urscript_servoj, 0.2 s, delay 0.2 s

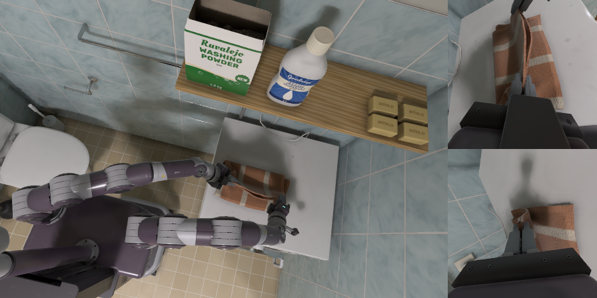R joints 79 45 15 80 -103 -46 -34, 315 -695 917, 74 -20 -64, -61 17 -77, 8. L joints -62 63 13 40 -137 -25 91, 337 -477 923, 7 -74 -67, -86 30 -41, 9. Torso joints 659. Camera 80 -358 2062, 32 -4 -95, 22 -97 11
servoj([1.3829, 0.7791, 0.2603, 1.3950, -1.7975, -0.7945, -0.5978]) # right
rq_move(234) # right
servoj([-1.0881, 1.0915, 0.2341, 0.6919, -2.3986, -0.4299, 1.5848]) # left
rq_move(232) # left
set_torso([0.659])

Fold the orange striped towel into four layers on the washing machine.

servoj([1.4565, 0.7997, 0.3047, 1.4018, -1.7641, -0.8386, -0.7140]) # right
rq_move(232) # right
servoj([-1.1303, 1.1196, 0.1893, 0.7448, -2.5054, -0.4475, 1.7298]) # left
rq_move(234) # left
